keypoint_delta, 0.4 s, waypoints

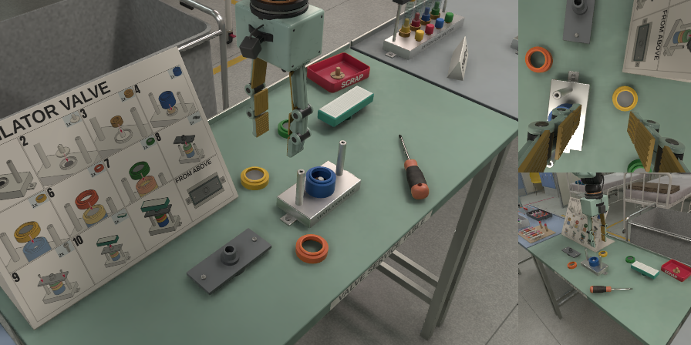R 34 604 804, 1 100 0, -71 1 71, 74. Camera 736, 0 66 75, 100 0 0

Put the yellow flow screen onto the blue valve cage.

R459580517497502501497499501
